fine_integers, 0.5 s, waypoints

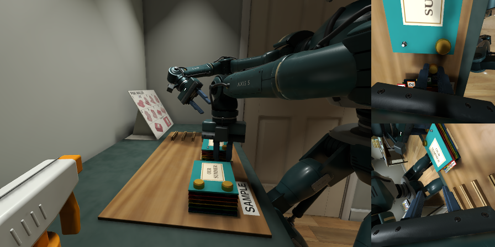R 382 -283 812, -51 59 -62, 47 -41 -78, 42. L 400 -33 678, 0 0 -100, -87 50 0, 20. Base. Camera 578 390 887, -17 -96 -21, -98 17 0
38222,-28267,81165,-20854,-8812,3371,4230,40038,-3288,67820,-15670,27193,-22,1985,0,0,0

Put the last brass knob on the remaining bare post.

38214,-28252,81180,-20855,-8814,3369,4230,42304,-7465,72611,-19233,24809,-22,1162,-1,-1,-1
